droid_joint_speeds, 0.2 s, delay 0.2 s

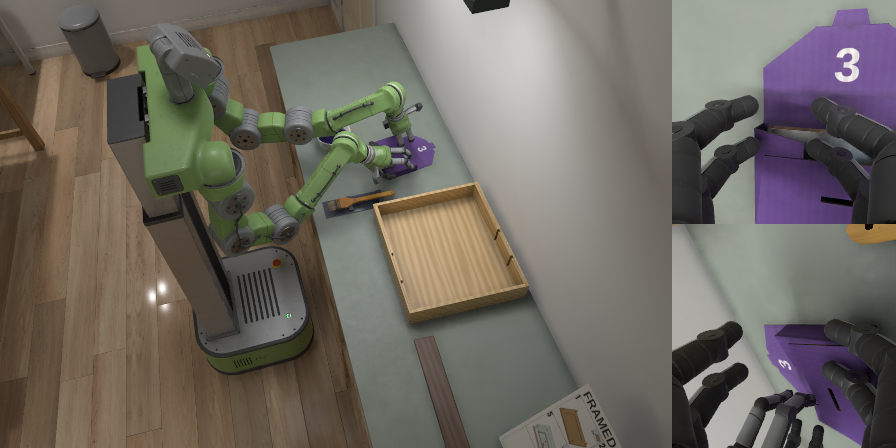R joints -22 -9 57 80 138 97 6, 622 -30 62, 74 9 -67, -66 31 -69, 60, tips 18 -38 147, 18 38 147, -18 39 147, -18 -38 147. L joints -15 31 49 35 30 -130 151, 676 116 46, 25 23 -94, 12 -97 -20, 38, tips 18 27 147, 18 -27 146, -18 -27 147, -18 27 146. Torso joints 535. Base. Camera 197 -1199 1429, 10 59 -80, 97 -25 -7

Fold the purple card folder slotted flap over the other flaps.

[0.00, 0.00, 0.00, 0.00, 0.00, 0.00, 0.00, 0.52, 0.000, 0.000, 0.000, 0.000, 0.000, 0.000, 0.000, -0.005, 0.000, 0.000, 0.000, 0.000, 0.05, 0.24, -0.32, 0.05, -0.17, 0.58, -0.28, 0.70, 0.000, 0.000, 0.000, 0.000, 0.000, 0.000, 0.000, 0.000, 0.000, 0.000, 0.008, 0.001, 0.000, 0.000, 0.000, 0.00]
